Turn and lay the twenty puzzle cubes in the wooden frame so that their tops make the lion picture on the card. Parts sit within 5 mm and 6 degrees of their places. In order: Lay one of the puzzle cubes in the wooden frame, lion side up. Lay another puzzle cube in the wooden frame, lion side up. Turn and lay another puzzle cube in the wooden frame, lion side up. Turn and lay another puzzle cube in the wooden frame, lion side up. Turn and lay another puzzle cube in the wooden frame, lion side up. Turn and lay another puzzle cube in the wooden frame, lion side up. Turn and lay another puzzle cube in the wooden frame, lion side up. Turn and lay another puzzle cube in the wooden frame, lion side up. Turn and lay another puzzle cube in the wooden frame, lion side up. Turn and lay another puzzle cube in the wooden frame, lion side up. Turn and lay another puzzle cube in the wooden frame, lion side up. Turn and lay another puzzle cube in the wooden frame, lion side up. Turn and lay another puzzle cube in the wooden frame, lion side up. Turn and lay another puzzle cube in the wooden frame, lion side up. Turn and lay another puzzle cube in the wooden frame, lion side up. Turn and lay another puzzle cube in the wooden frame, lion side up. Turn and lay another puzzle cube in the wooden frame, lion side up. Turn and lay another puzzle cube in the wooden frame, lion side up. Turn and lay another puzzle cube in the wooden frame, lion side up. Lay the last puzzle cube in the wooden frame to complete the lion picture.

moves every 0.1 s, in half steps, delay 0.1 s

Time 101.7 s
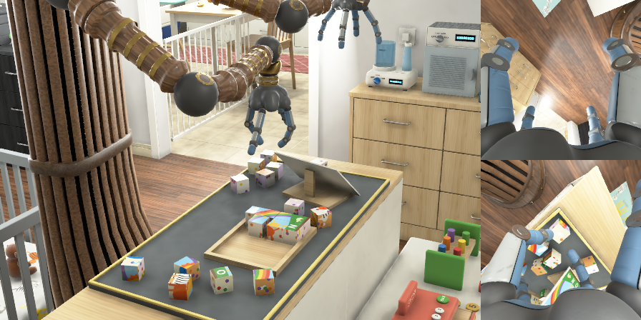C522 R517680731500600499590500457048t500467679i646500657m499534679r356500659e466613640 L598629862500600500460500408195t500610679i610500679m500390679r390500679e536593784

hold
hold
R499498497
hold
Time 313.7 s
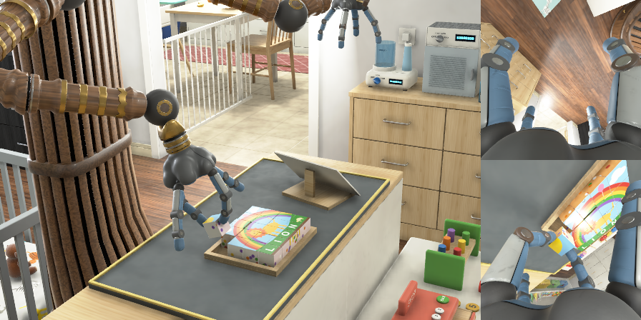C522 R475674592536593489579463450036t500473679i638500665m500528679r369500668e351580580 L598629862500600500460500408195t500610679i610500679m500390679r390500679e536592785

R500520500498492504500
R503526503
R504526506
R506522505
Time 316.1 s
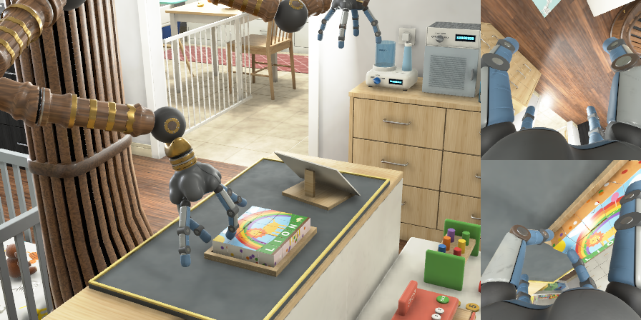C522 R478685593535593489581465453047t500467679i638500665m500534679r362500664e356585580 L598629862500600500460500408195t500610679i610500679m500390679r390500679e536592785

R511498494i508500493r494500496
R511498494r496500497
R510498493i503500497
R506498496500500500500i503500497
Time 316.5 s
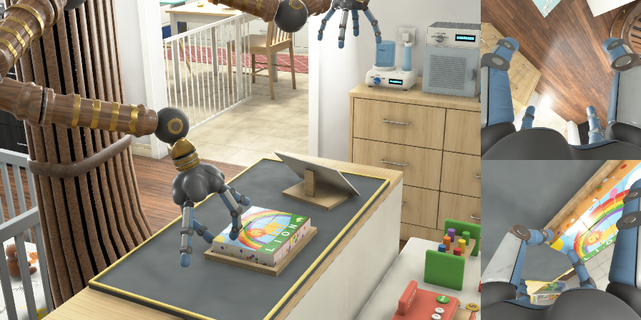C522 R480685591535593489581465453047t500467679i642500661m500534679r354500658e359585580 L598629862500600500460500408195t500610679i610500679m500390679r390500679e536592785

R504498500
R502498501i503500497
hold
Ri506500494
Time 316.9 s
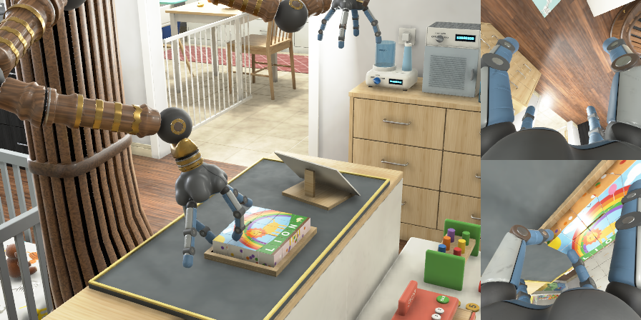C522 R481685591534593490581465453047t500467679i639500663m500534679r354500658e359585580 L598629862500600500460500408195t500610679i610500679m500390679r390500679e536592785

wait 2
R496498500
R495494502
R495474502
R494452504
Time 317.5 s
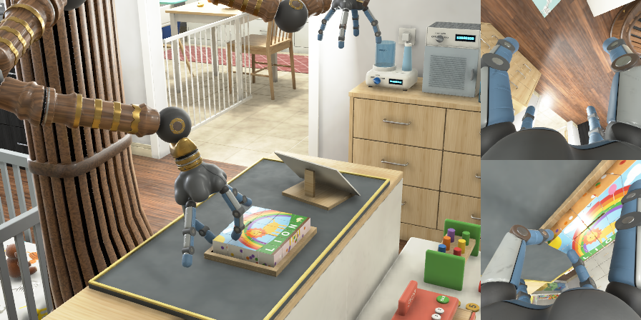C522 R481682591535593490581465453047t500467679i640500663m500534679r354500658e358584580 L598629862500600500460500408195t500610679i610500679m500390679r390500679e536592785

R484432510500500504500
R471420520502500510500e501436483
R447412531506498516500e492418483
R428412542507498523500e491412485
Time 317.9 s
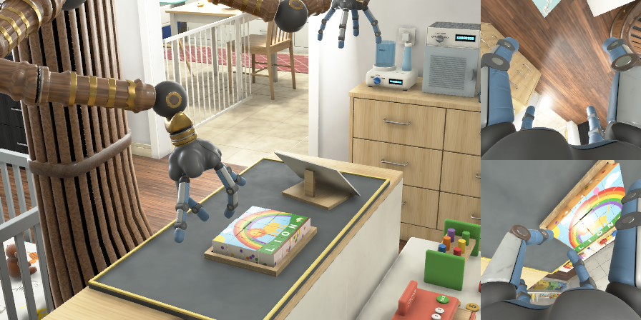C522 R474666595529595491583471453047t500467679i640500663m500534679r354500658e356571577 L598629862500600500460500408195t500610679i610500679m500390679r390500679e536592785

R416426550508498526500e495422491
R415444552507498527500e494436493
R416470550507500527500e500454496
R420490547508500526500e503466497
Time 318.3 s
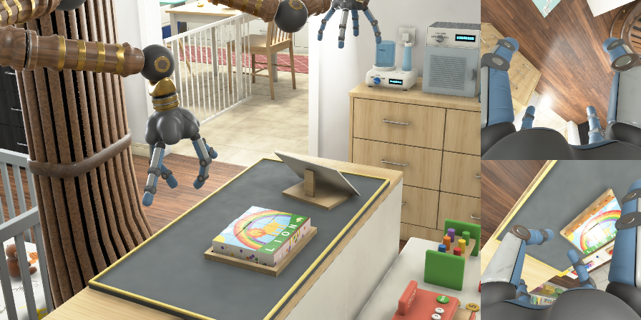C522 R455654606511599496587489453047t500467679i640500663m500534679r354500658e352557576 L597629862500600500460500408195t500610679i610500679m500390679r390500679e537592785

R438500536508500521500
R459500523504500515500
R479500512503500508500
R491500505
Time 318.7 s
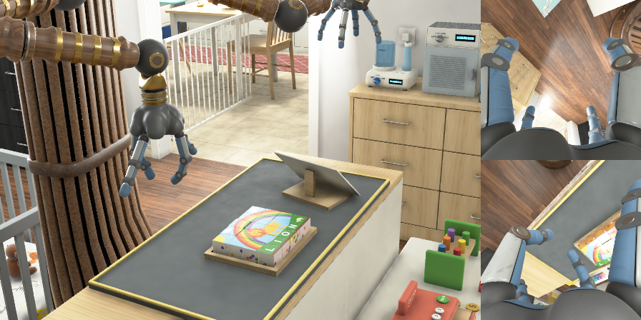C522 R446654612501600499588499452047t500467679i640500663m500534679r354500658e352554576 L598629862500600500460500408195t500610679i610500679m500390679r390500679e537592785

hold
hold
hold
hold
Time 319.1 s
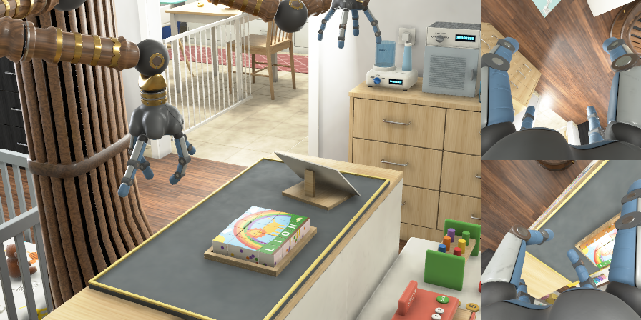C522 R446654612500600500588500452047t500467679i640500663m500534679r354500658e352554576 L598629862500600500460500408195t500610679i610500679m500390679r390500679e537592785

hold
hold
hold
hold
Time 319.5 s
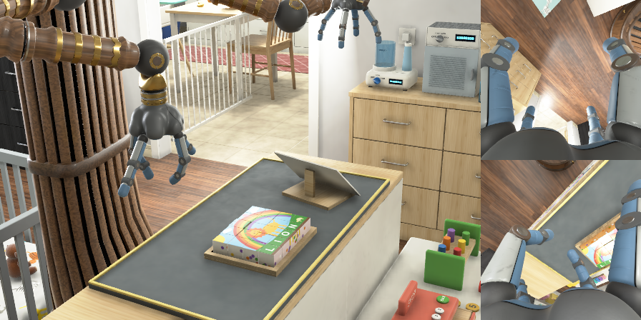C522 R446654612500600500588500452047t500467679i640500663m500534679r354500658e352554576 L598629862500600500460500408195t500610679i610500679m500390679r390500679e537592785

done
